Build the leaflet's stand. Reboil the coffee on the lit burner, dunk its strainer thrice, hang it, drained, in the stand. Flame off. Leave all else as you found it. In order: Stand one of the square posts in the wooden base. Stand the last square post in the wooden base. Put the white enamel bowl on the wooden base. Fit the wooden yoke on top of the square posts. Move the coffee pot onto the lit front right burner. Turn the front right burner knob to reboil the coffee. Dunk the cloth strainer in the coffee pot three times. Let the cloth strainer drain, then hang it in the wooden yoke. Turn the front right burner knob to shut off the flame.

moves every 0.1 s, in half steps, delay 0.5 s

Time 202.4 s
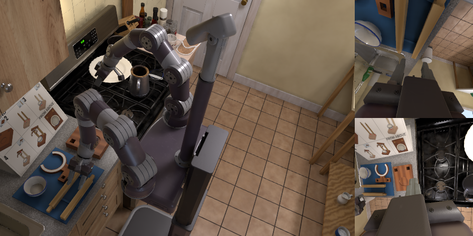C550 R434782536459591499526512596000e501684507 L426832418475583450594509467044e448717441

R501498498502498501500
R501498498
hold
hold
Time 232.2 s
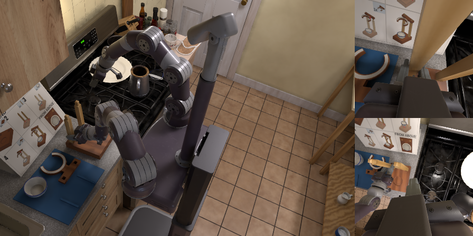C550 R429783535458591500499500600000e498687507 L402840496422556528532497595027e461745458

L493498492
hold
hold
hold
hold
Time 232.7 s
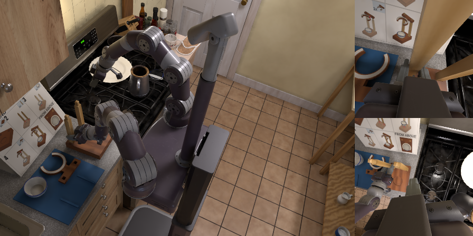C550 R429783535458591500499500600000e498687507 L402840496424558528533496594027e461744457

hold
hold
L505496498
L523490492
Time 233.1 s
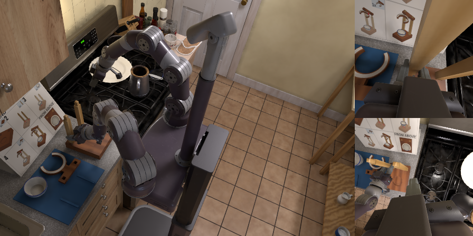C550 R428783535458591500499500600000e498687507 L402840496426561528532495595027e460742457

L539482483499502497500
L555476466496506491500
L558472452492510482500
L534478439492510473500
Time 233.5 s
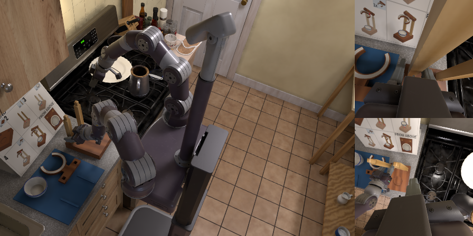C550 R428783535458591500499500600000e498686507 L401840495426561529532494595044e460742456

L501488428496506466500
L478496419498504462500
L470498413493502462492
L467496406486500467500
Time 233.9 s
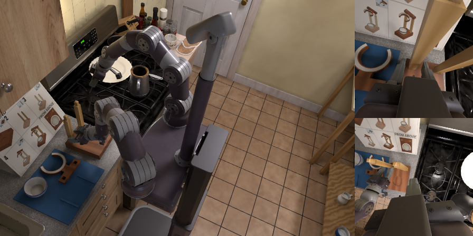C550 R428783535458591500499500600000e498686507 L408837492429563530534494594044e463736455

L468494405480502471500
L470494406475504470500
L469492407477504471500
L468494414484506475500
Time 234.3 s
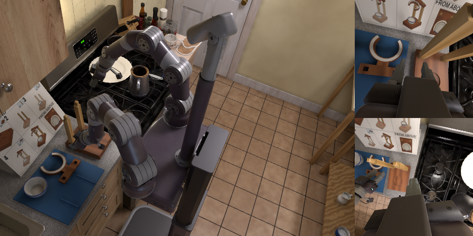C550 R428783535458591500499500600000e498687507 L410834476449580531537489592044e454722441

L468494416492506477500
L467498415500504484500
L458504415508500493500
L449512415514496503500
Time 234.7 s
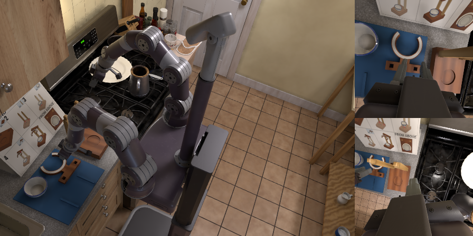C550 R428783535458591500499500600000e498686507 L403833457468593519537494593036e446717430

L443518416515496510500
L442522418512496516500
L442524423508496518500
L450520434506496519500
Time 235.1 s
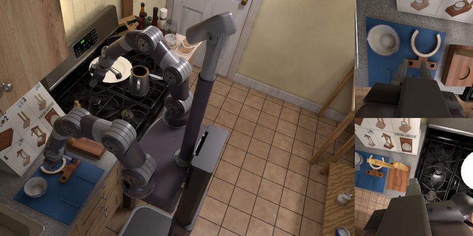C550 R428783535458591500499500600000e498686507 L397832442482597516540492591036e442718420

L465514451503496515500
L479508468500498512500
hold
hold
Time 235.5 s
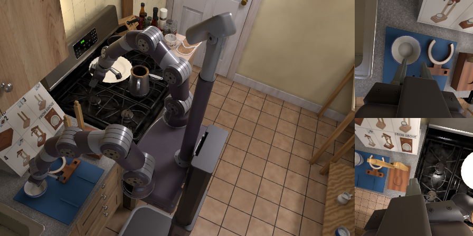C550 R428783535458591500499500600000e498686507 L385836425476594526538485591036e441727405

L502498501
hold
L499506502
L496522503
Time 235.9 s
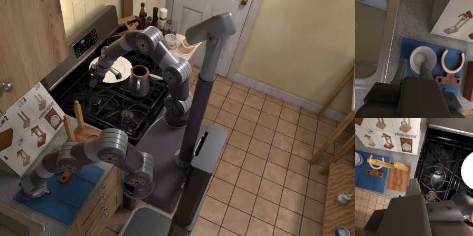C550 R428783535458591500499500600000e498686507 L376839414466590528538486591036e442736397

L494536503
L492544502
L491542504
L494536503500498500500
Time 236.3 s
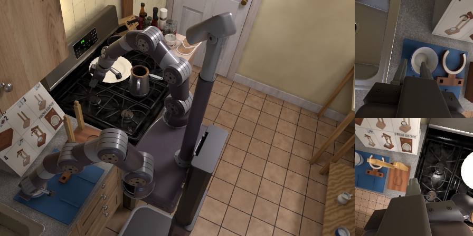C550 R428783535458591500499500600000e498686507 L376839413465590528538486592036e442737397

L496524503
L499510502500500500500
hold
hold
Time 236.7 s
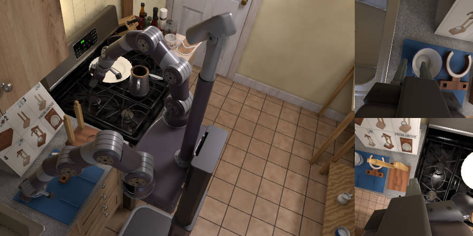C550 R428783535458591500499500600000e498686507 L374846414466590528538486592036e440743398

L503498499500500500464
hold
hold
hold
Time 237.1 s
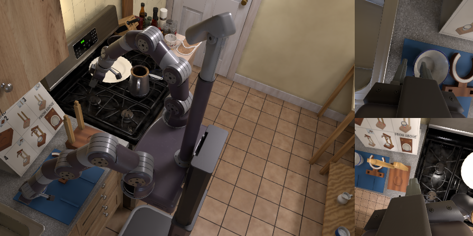C550 R428783535458591500499500600000e498686507 L372852415466590528537486592036e438748398

hold
hold
L508476498
L513454501
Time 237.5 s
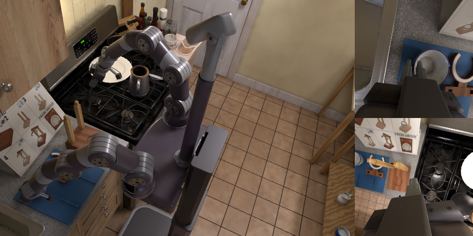C550 R428783535458591500499500600000e498686507 L372852415466590528538486592006e438748398

L529440518
L550444541
L563462564
L568480581
Re497504501 L569490586e536476547
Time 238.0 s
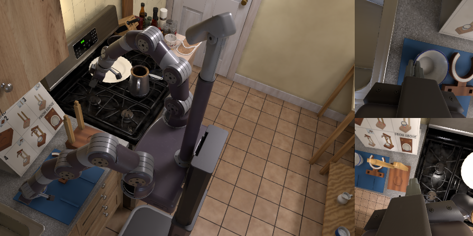C550 R428783535458591500499500600000e498686507 L373851414466590528537486592006e438747398

Re500504500 L569492586e530476549
L572492585
L573492583
L573492583
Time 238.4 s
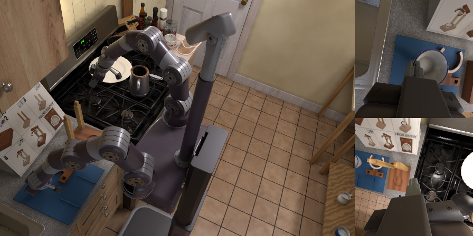C550 R428783535458591500499500600000e498686507 L382840422466590527537487592006e445735402

L570492584
L566494587
L563498589
L559502592
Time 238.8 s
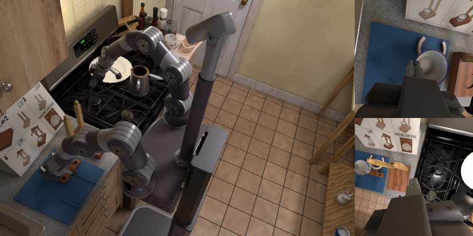C550 R428783535458591500499500600000e498687507 L396839440466590527537487592006e454731412

L555504594501500498500
L550506592
L544508586e515514561
L531510567
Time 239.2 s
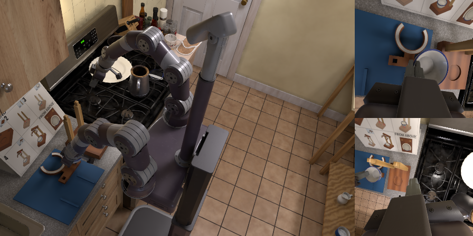C550 R428783535458591500499500600000e498687507 L410838458466590527537487592006e462729422

L521510546
L508506523502502501500
L503502506
hold
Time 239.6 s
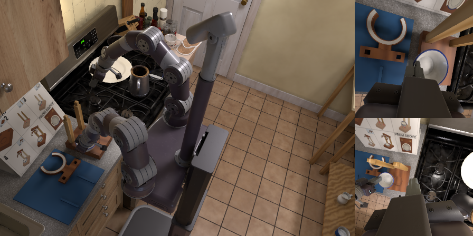C550 R428783535458591500499500600000e498687507 L422839478466590526537487592006e466729435

hold
L500502500504500497500
L499508502505500496500
L498510499505500496500
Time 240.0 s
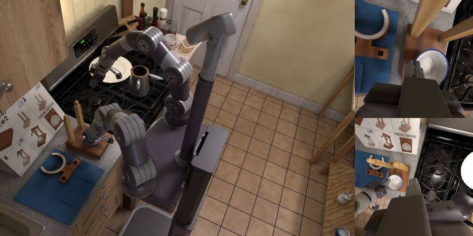C550 R428783535458591500499500600000e499687507 L426842489466590527537487592006e468732443

L499510497
L501510498
L501510498
hold
